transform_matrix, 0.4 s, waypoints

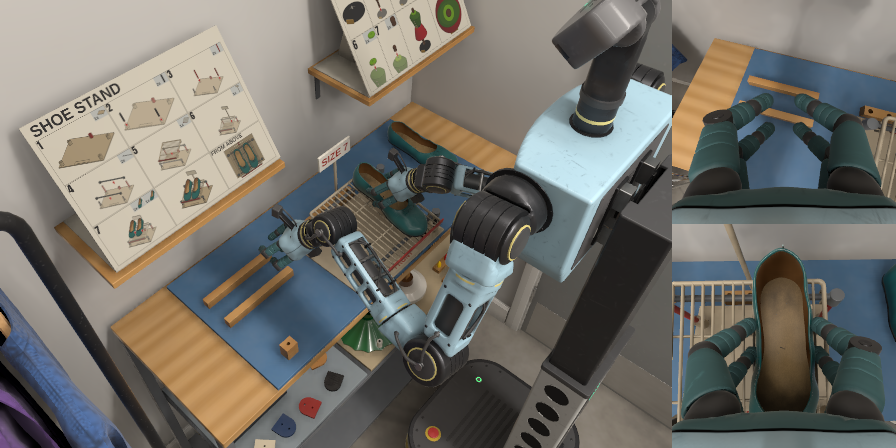R 484 -13 154, 72 -2 -70, -1 -100 1, 54, tips 19 -35 130, 19 35 131, -19 40 131, -19 -38 131. L 511 331 211, 68 19 -71, 26 -97 0, 21, tips 19 18 130, 19 -19 131, -19 -18 131, -19 19 131. Base. Camera -184 835 1253, 46 -47 -75, -73 -68 -2
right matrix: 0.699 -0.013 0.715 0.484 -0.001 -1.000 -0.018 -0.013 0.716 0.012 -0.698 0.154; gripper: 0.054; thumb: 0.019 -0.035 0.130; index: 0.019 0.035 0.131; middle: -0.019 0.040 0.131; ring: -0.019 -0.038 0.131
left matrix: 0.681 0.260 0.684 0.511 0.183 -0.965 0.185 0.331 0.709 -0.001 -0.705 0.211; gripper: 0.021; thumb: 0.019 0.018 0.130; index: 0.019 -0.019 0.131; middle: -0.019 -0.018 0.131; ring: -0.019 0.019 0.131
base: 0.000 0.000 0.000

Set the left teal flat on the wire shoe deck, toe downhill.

right matrix: 0.702 -0.013 0.712 0.485 0.004 -1.000 -0.023 -0.013 0.712 0.019 -0.702 0.153; gripper: 0.057; thumb: 0.019 -0.038 0.131; index: 0.019 0.037 0.131; middle: -0.019 0.042 0.131; ring: -0.019 -0.040 0.131
left middle: -0.019 -0.019 0.131
